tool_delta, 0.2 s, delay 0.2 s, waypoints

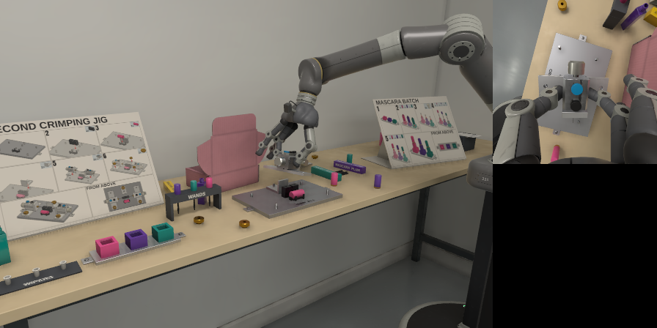R 134 301 1160, -28 93 -25, -74 -4 67, 36, tips 0 -31 175, 30 95 176, 0 29 177, -30 94 176. Base. Camera 1283, 0 27 96, 100 0 0

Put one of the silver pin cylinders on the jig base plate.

R570510550494478519485t500542479i500500500m500439461r500500500 B499500500
